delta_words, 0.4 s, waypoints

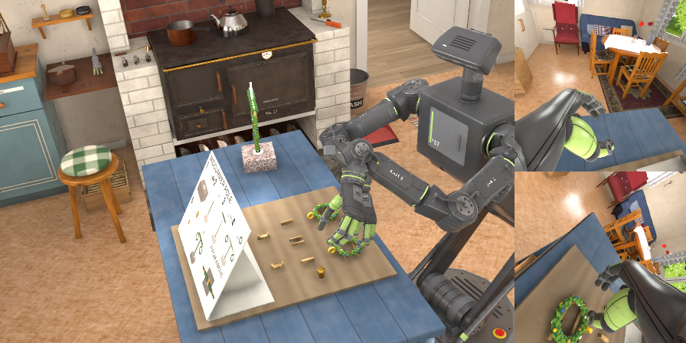R 183 1117 1300, -36 93 -10, 28 0 -96, 44, tips 15 18 124, 24 76 125, 6 76 125, -10 40 66, -22 39 60. L 87 949 1129, -64 73 -24, -37 -2 93, 46, tips 15 -16 125, 24 -78 126, 6 -78 125, -10 -40 66, -21 -39 59. Base. Camera 1199, -5 55 83, 100 9 0

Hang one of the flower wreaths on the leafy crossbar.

R left 2 away 2 tipaway 0 close 1t500500500i500500500m500500500r500500500l500500500 L tipaway 0 open 1t500500500r500500500l500500500 B500500500
